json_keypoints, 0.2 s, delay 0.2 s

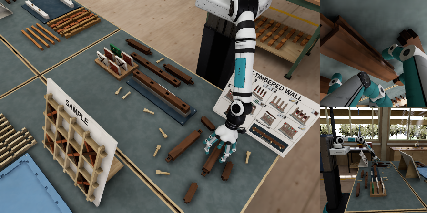R 671 463 45, 46 5 -89, 88 11 46, 82, tips 0 28 99, 35 -11 147, 35 47 146, -35 48 146, -72 -23 154. Base. Camera 1174 564 1007, -43 -41 -81, -68 73 -1
{"arm": {"points": [615.4, 456.2, 150.8, 626.1, 456.8, 20.9, 715.3, 468.3, 68.1], "thumb": [0.0, 28.3, 99.5], "index": [34.7, -11.5, 146.6], "middle": [34.8, 47.5, 146.5], "ring": [-35.0, 47.8, 146.4], "little": [-71.6, -23.0, 153.9]}, "base": [0.0, 0.0, 0.000]}

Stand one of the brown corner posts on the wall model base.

{"arm": {"points": [615.5, 456.3, 135.5, 626.4, 457.3, 5.5, 715.9, 468.7, 53.1], "thumb": [0.0, 28.2, 99.2], "index": [34.6, -11.5, 146.7], "middle": [34.9, 47.5, 146.4], "ring": [-35.1, 47.9, 146.4], "little": [-74.4, -24.0, 152.9]}}
